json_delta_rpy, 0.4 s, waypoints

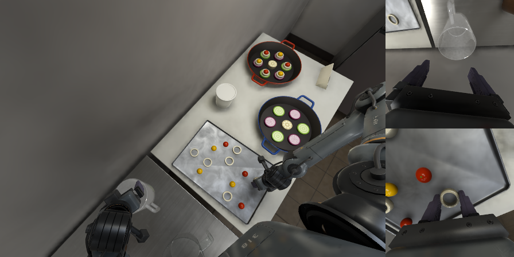R 78 -331 1019, 0 0 -100, -15 -99 0, 44. L 335 144 1291, 42 0 -91, 0 100 0, 94. Base. Head -35 69. Camera 206 -32 1893, 30 -21 -93, -57 -82 0

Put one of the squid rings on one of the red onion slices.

{"right": {"position": {"x": 0.2, "y": -1.4, "z": 12.0}, "grip": 0.44}, "base": {"forward": 0.0, "left": 0.1, "turn_left": 0.0}, "head": {"pan": 0.1, "tilt": 0.0}}
